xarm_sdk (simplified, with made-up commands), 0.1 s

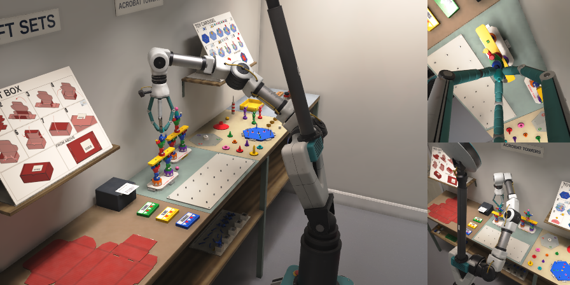R 695 41 238, 0 0 -100, 45 -89 0, 16, tips 0 -13 199, 12 7 199, -14 8 199. Camera -228 1682 1002, 35 -84 -40, -92 -39 0
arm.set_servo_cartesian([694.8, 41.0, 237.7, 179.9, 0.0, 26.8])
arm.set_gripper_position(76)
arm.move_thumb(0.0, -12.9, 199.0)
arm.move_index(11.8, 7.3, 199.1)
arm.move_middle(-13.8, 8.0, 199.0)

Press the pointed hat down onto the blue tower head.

arm.set_servo_cartesian([694.0, 48.1, 230.6, 179.9, 0.1, 26.8])
arm.set_gripper_position(6)
arm.move_thumb(0.0, -6.7, 197.0)
arm.move_index(2.9, 2.2, 196.1)
arm.move_middle(-5.5, 3.4, 196.0)
